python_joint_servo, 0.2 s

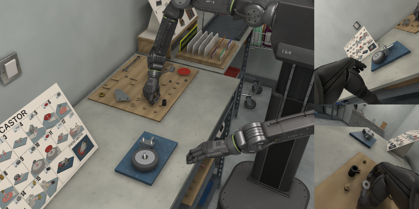R joints 0 95 -70 85 41 27 52, 270 -549 8, -2 17 -98, 100 9 0, 18, tips 13 18 91, 14 61 91, 5 37 62, -8 34 56, -18 33 50. L joints 73 1 -101 55 102 -19 -23, 588 -168 117, 12 -27 -96, -41 87 -29, 81, tips 13 10 103, 18 -89 104, 3 -90 105, -11 -90 102, -24 -88 86. Torso joints 836. Base. Camera 1316 101 938, -68 -41 -61, -52 85 0
right.servo_j([-0.006, 1.661, -1.225, 1.479, 0.717, 0.473, 0.914])
right.gripper.move(0.018)
right.move_thumb(0.013, 0.018, 0.091)
right.move_index(0.014, 0.061, 0.091)
right.move_middle(0.005, 0.037, 0.062)
right.move_ring(-0.008, 0.034, 0.056)
right.move_little(-0.018, 0.033, 0.050)
left.servo_j([1.280, 0.015, -1.757, 0.963, 1.776, -0.330, -0.406])
left.gripper.move(0.081)
left.move_thumb(0.013, 0.010, 0.103)
left.move_index(0.018, -0.089, 0.104)
left.move_middle(0.003, -0.090, 0.105)
left.move_ring(-0.011, -0.090, 0.102)
left.move_little(-0.024, -0.088, 0.086)
torso.move(0.836)
base.move(0.000, 0.000, 0.000)

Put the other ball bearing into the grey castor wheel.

right.servo_j([-0.007, 1.652, -1.223, 1.471, 0.714, 0.472, 0.914])
right.move_index(0.013, 0.062, 0.091)
left.servo_j([1.279, 0.014, -1.756, 0.961, 1.777, -0.331, -0.408])
